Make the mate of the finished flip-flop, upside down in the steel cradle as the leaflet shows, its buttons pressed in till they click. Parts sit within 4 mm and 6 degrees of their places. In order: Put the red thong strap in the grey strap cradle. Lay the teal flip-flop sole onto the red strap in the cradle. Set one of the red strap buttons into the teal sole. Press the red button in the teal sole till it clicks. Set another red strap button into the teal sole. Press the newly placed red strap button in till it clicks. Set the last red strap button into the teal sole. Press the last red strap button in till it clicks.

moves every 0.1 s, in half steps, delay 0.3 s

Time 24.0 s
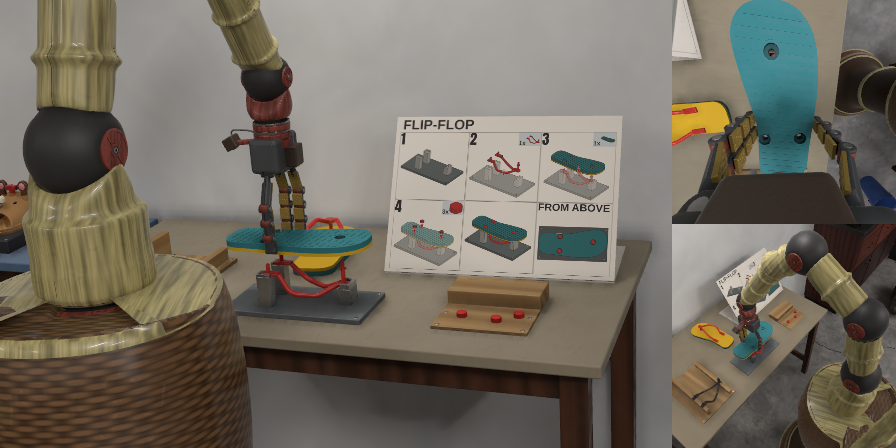C518 R464648714500600500465500406087e438497654

R499508498
R498518497
R498522497
R499520498
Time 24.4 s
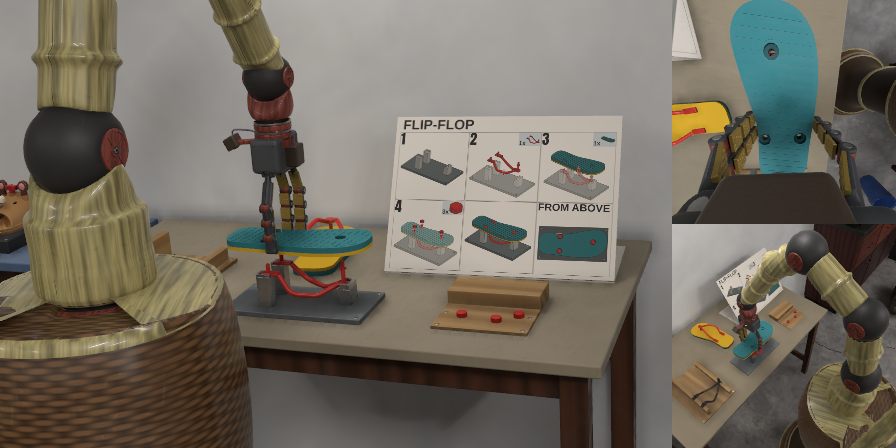C518 R464649714500600500465500406087e438497654

R499514498
R499510498
R499510498
R498514497
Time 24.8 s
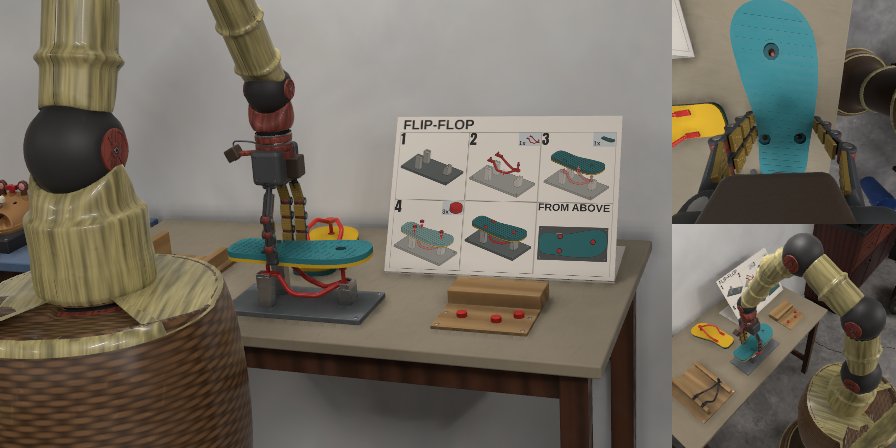C518 R464654714500600500465499406087e439500657

R499512498
R499510498
R499504498
hold
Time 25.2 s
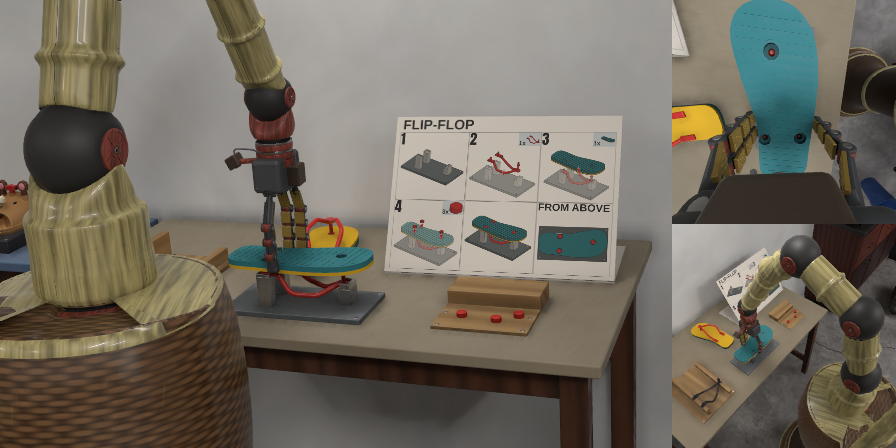C518 R464657714500600499465499406087e440502658

hold
R500498497500500500515
hold
hold
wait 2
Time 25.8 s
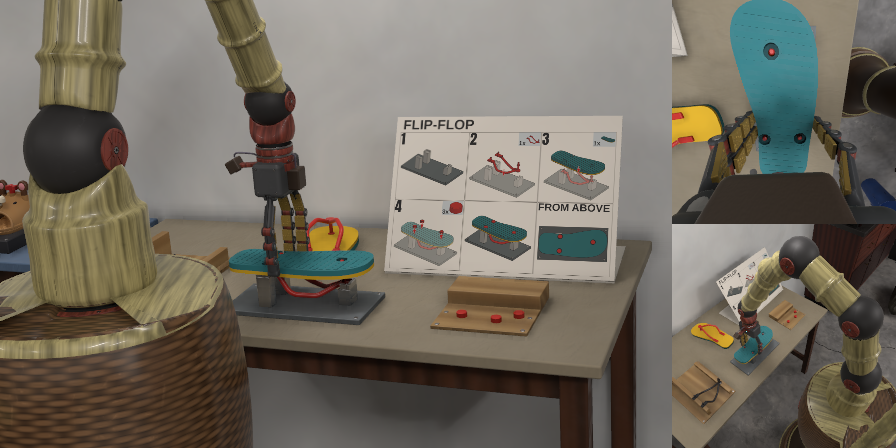C518 R464658714500600500465500406087e440503659

hold
hold
hold
hold
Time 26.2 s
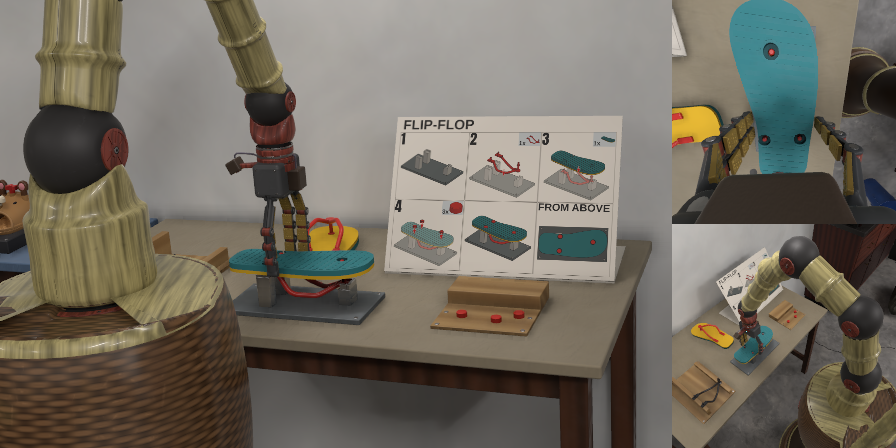C518 R464659714500600500465499406103e440503659

hold
R499480498
R502464496500500500493
R520456490
R543460478500502500481
R569474469
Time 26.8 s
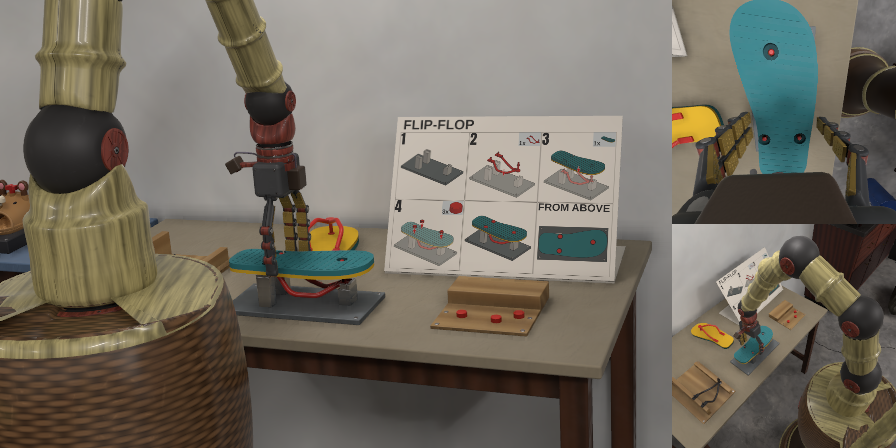C518 R464656714500600500465499406103e440501657

R587490463500500500472
R593498462
R593498462499502498476
R590498461
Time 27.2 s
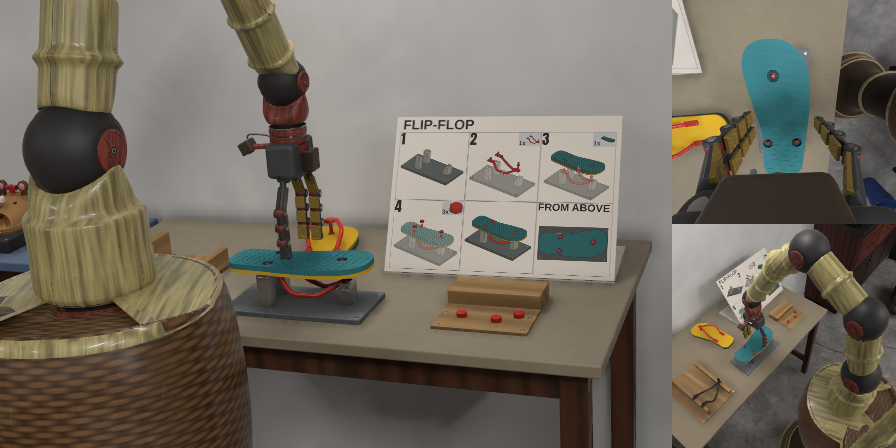C518 R478650708499600500465500406083e446498651

R589500460500500497484
R589504460
R589512460499500498487
R588522461499502498500
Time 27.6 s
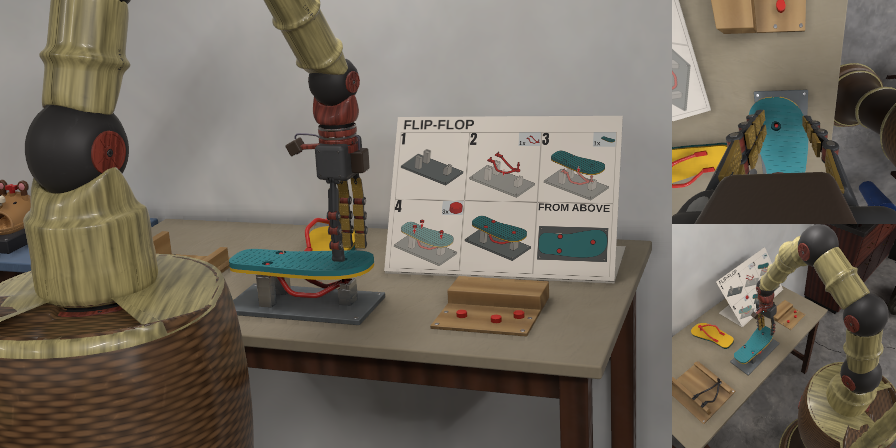C518 R496650701499600500464500407058e456500647

R587528463500502497492
R586532465
R581536465500500497493
R571540468
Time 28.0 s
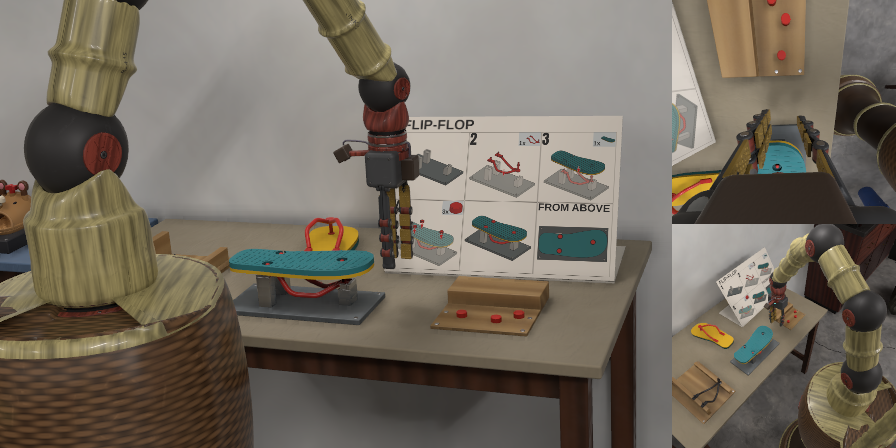C518 R519655691499600500463500407039e468506645

R557542473
R534538482
R512530493
R499514498
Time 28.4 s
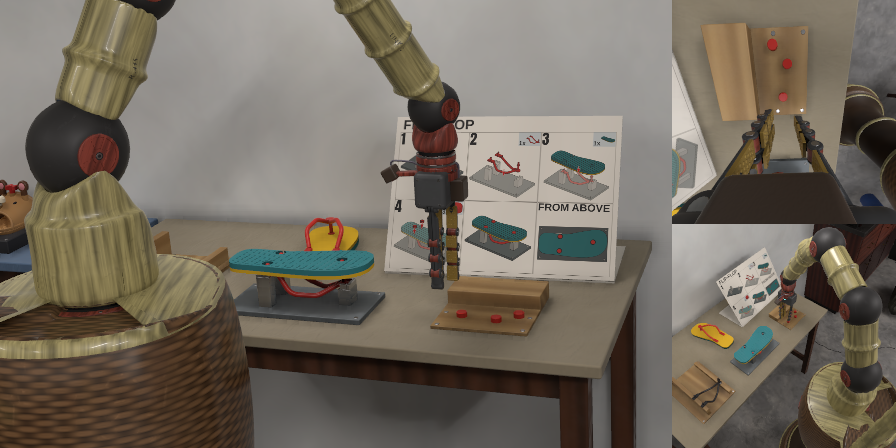C518 R533663685499600500463500407032e480515643

R497502500
hold
hold
hold
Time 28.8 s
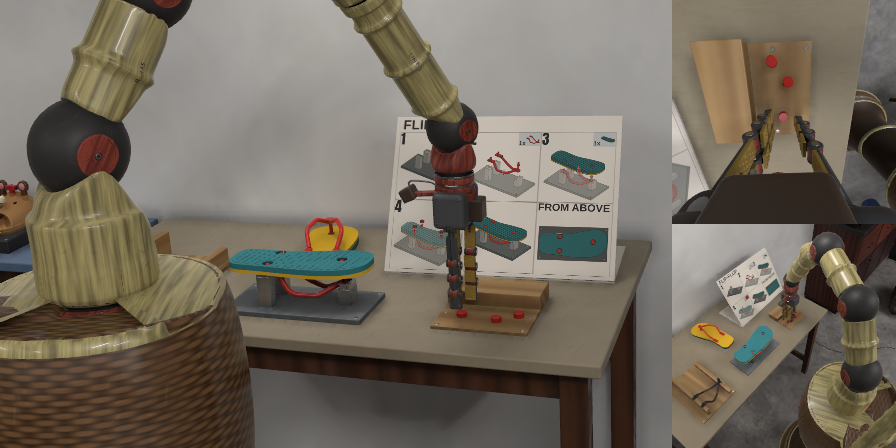C518 R537669684500600500463500407032e482519644

R499506498
R502516499
R500518497
R499514498500500500476
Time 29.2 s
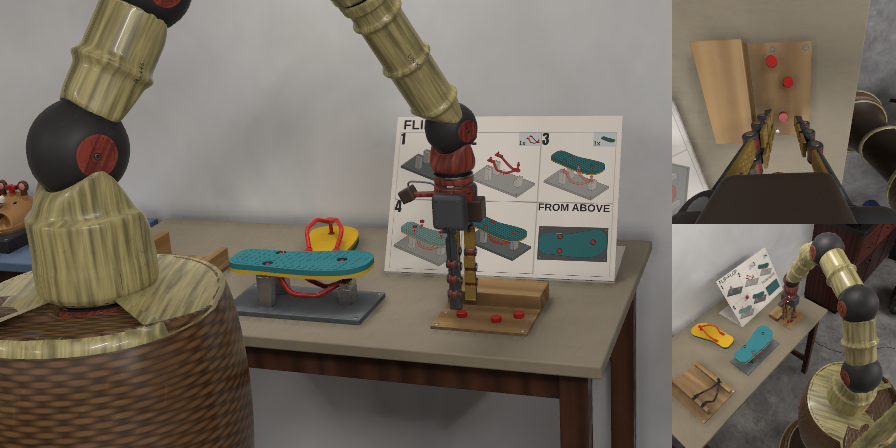C518 R537670684500600500463500407032e482519644

R499506498
R499500498
R499496498
hold
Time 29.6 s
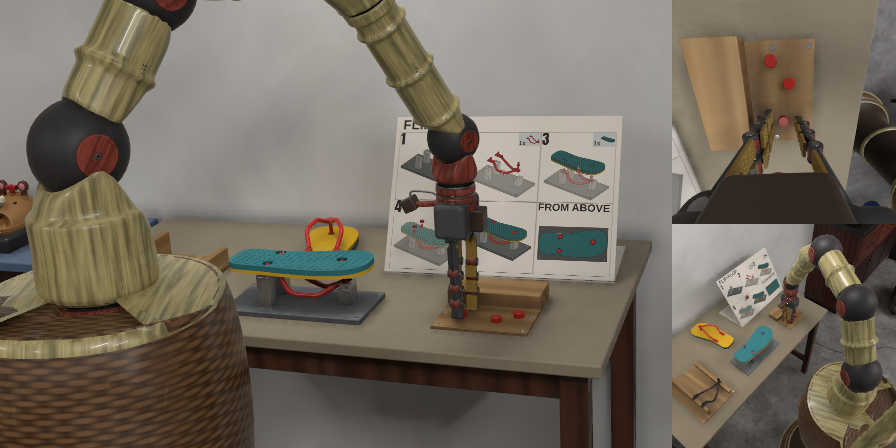C518 R537673684500600500463500407031e484522645

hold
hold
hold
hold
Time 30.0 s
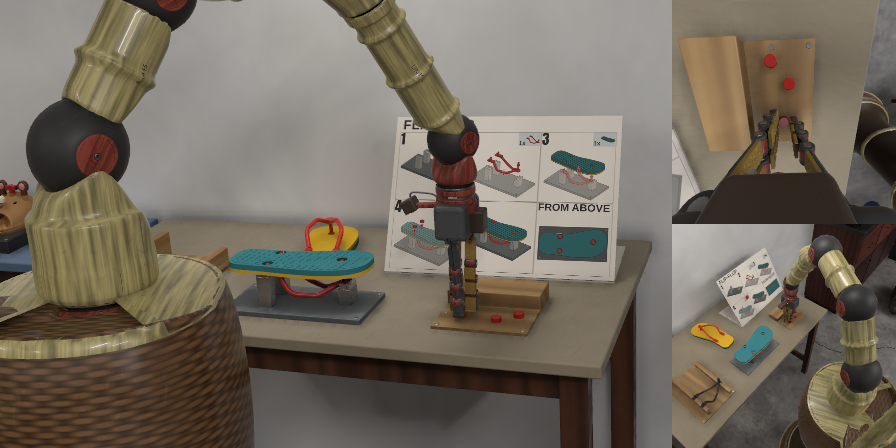C518 R537673684500600500463500407016e484522645

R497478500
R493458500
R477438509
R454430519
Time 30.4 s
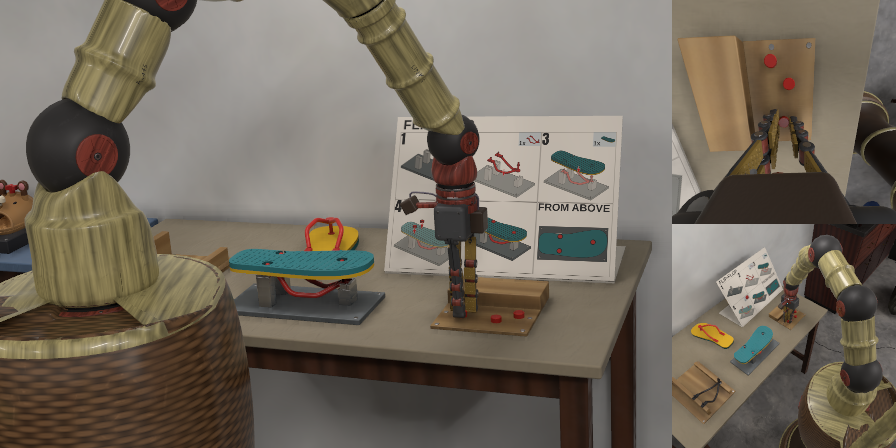C518 R537672684500600500463500407015e483521645

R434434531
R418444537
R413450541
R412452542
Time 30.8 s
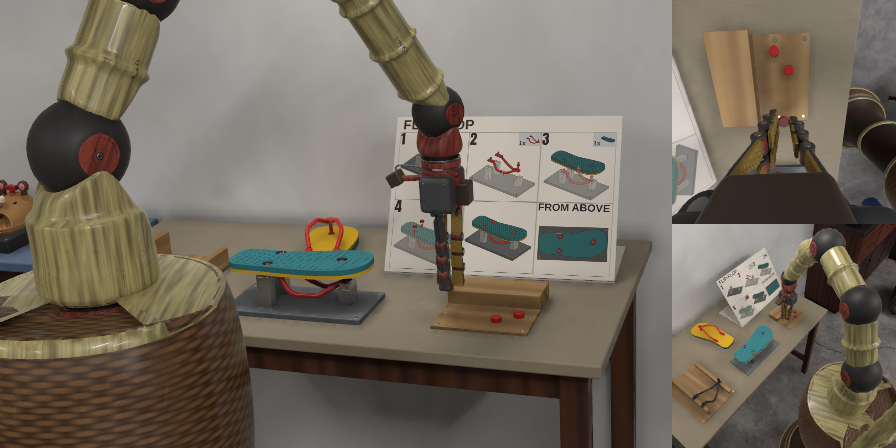C518 R528659688501600500463501407017e474510644

R409462542
R407474543
R410486543
R418496540
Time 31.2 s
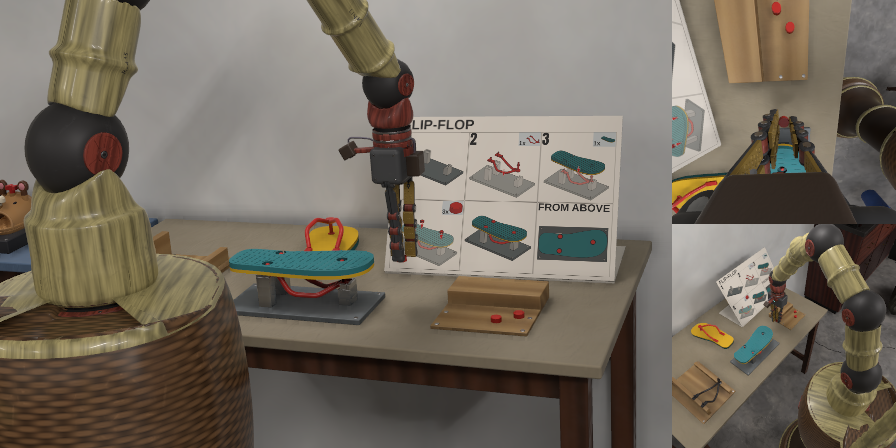C518 R509649698501600500463500407015e461502646

R437500529
R459500518
R480498507
hold
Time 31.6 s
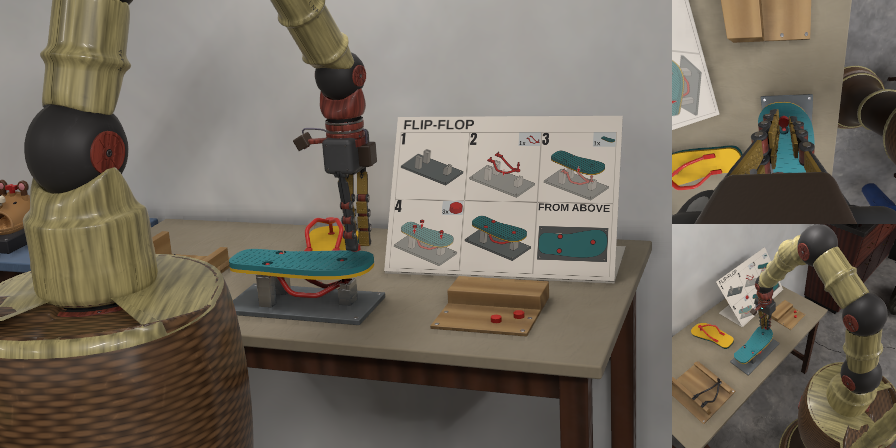C518 R492648706501600500463500407015e452500650

hold
R494504499
R492512499
R493514500
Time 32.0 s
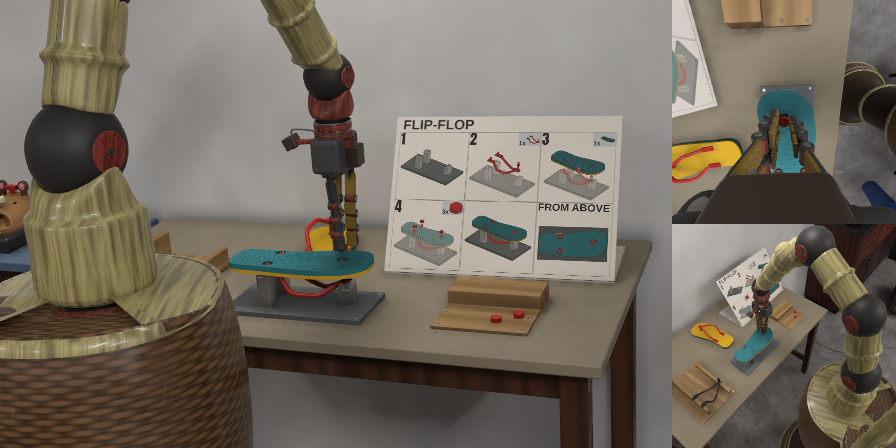C518 R490649707500600500463500407015e451500651

R497512500
R498508497
R498506497
R499502498
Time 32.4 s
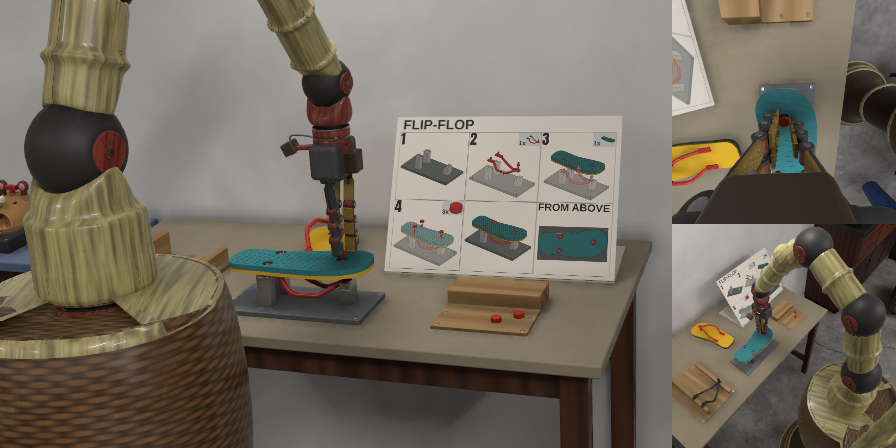C518 R489652708500600500463500407015e452501652

R497502500
hold
hold
hold
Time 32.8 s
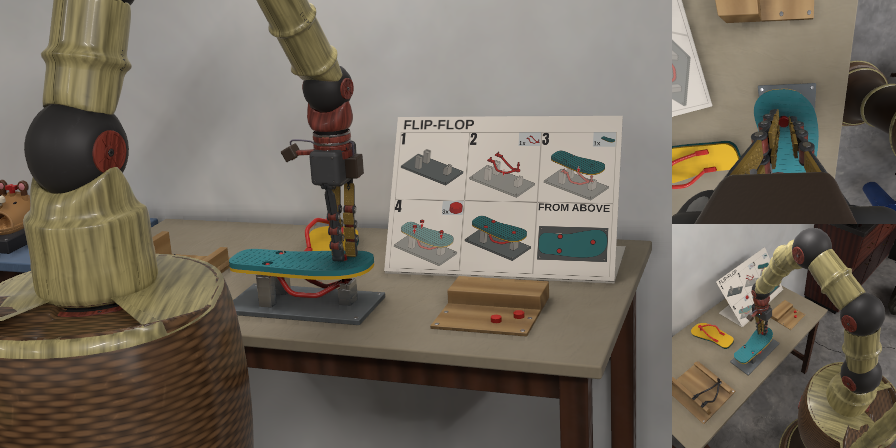C518 R489654707500600500463500407015e452502653

R498496497500502500510
R499496498500502500505
R499496498
hold
R498496497500500500505
